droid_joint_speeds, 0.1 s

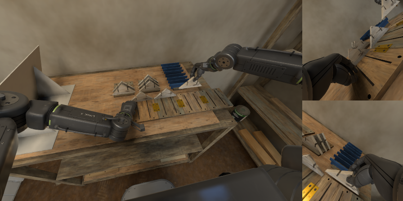R joints 115 70 -123 103 81 -43 41, 555 -328 135, -1 17 -99, 100 0 -1, 6, tips 13 29 104, 20 48 105, 5 48 105, -8 35 48, -18 35 43. L joints 86 26 -120 122 3 -76 110, 484 5 36, 41 -11 -91, -87 24 -43, 4, tips 12 -33 104, 20 -49 105, 6 -49 105, -8 -34 55, -18 -33 50. Torso joints 720. Base. Head -11 50. Camera 128 -16 526, 63 -12 -77, -19 -98 0

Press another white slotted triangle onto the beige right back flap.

[-0.15, -0.01, -0.02, -0.03, -0.11, 0.14, 0.05, 1.00, 0.000, 0.000, 0.000, 0.000, 0.000, 0.000, 0.000, 0.000, 0.000, 0.000, 0.000, 0.000, 0.000, 0.000, 0.000, 0.00, 0.00, 0.00, 0.01, 0.00, -0.01, 0.00, 0.78, 0.001, 0.012, 0.002, 0.000, 0.000, 0.000, 0.000, 0.000, 0.000, 0.000, 0.000, 0.000, 0.000, 0.000, 0.000, 0.000, 0.000, 0.000, 0.00, 0.00, 0.00]
